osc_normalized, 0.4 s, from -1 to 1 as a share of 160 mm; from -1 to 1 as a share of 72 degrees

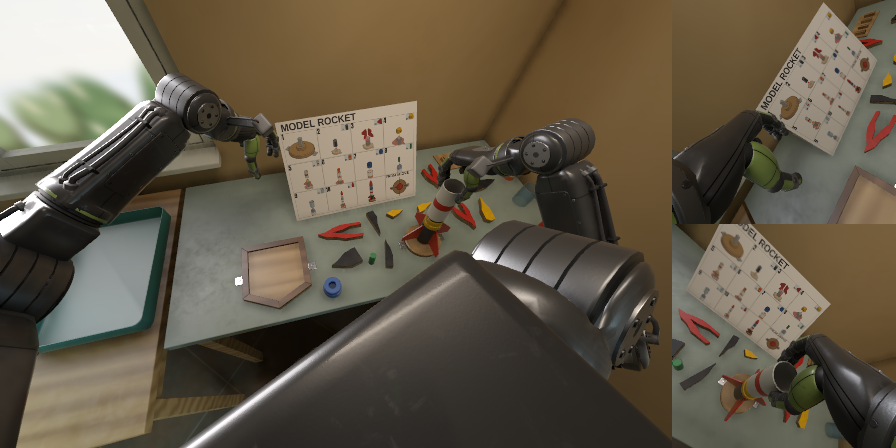R 251 -479 242, 0 1 -100, 97 -26 0, 41, tips 15 17 124, 24 73 125, 6 74 125, -10 43 56, -22 42 51. L 536 -150 275, -1 0 -100, -62 78 1, 62, tips 15 -8 125, 24 -85 126, 7 -85 126, -10 -40 66, -22 -39 60. Base. Camera 81 -43 674, 46 -31 -83, -56 -83 0

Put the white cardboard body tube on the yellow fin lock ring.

[-0.007, 0.020, -0.047, -0.021, 0.002, 0.000, 0.45, 0.000, 0.000, 0.000, 0.000, 0.000, 0.000, 0.000, 0.000, 0.000, 0.000, 0.000, 0.000, 0.000, 0.000, 0.000, 0.000, 0.000, 0.000, 0.000, 0.000, 0.000, -0.30, 0.000, 0.000, 0.000, 0.000, 0.000, 0.000, 0.000, 0.000, 0.000, 0.000, 0.000, 0.000, 0.000, 0.000, 0.000, 0.000, 0.000, 0.000]
